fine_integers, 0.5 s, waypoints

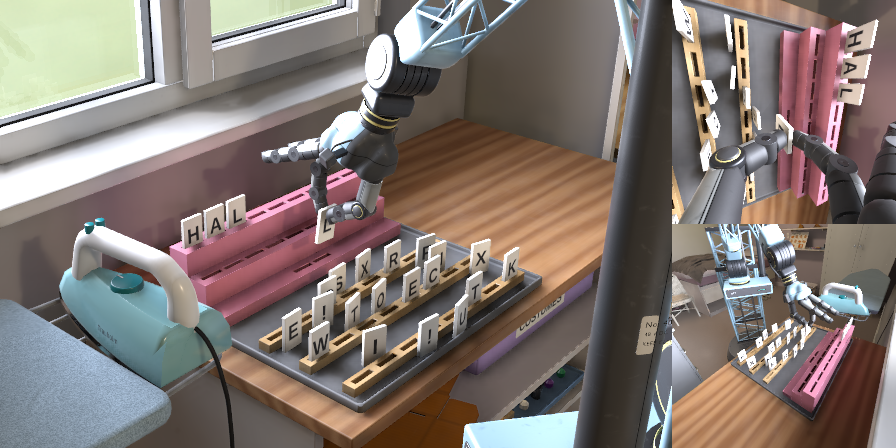R 743 259 165, 30 29 -91, 73 54 41, 1, tips 0 -8 174, 30 127 155, 0 17 179, -30 127 155. Camera -621 545 823, 88 -19 -44, -20 -98 2
74267,25909,16543,13075,26332,6022,141,0,-769,17436,3034,12689,15492,0,1702,17947,-3034,12689,15493

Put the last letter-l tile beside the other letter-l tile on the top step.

83128,33354,18012,12899,25937,7216,0,0,119,16985,3034,12749,15432,0,572,17558,-3034,12749,15432
